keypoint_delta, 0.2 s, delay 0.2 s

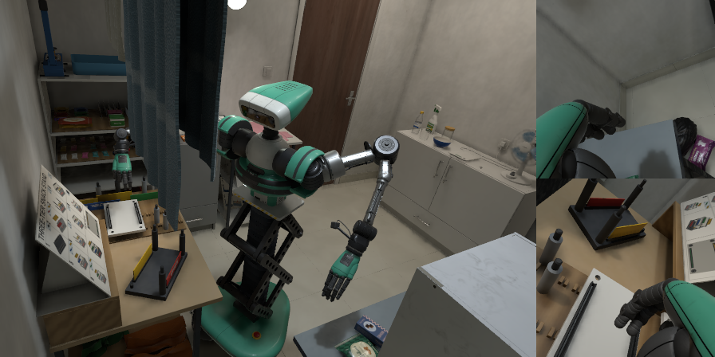R -533 838 1356, 0 100 0, 36 0 -93, 34, tips 15 22 124, 24 71 126, 6 72 125, -10 40 66, -21 39 59. L 347 863 881, 3 100 4, 63 -5 77, 96, tips 15 12 123, 21 -106 124, 4 -106 125, -13 -107 122, -28 -104 102. Base. Camera 1014, 6 47 88, 99 -13 0

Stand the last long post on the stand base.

R436505581515499500483500502t500500500i500500500m500499500r500501499l500500500 L500500500 B500500500
